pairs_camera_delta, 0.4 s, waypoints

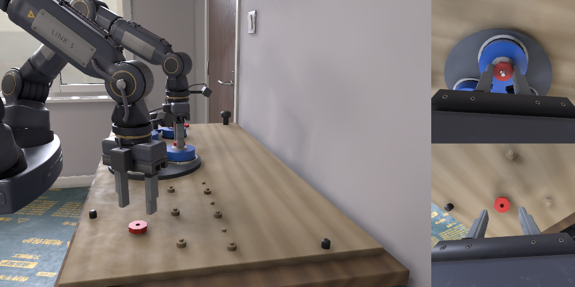R -145 111 658, -1 96 27, 89 13 -44, 53. L -108 -6 1053, 0 96 27, 26 26 -93, 33. Base. Camera 358, 0 -96 -27

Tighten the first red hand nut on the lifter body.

R: position x=+0 y=+0 z=+0 | L: position x=+0 y=+0 z=+0 rotation rx=-0.2 ry=+49.9 rz=+14.0 grip=-32 | base forward=+0 left=+0 turn_left=+0.0
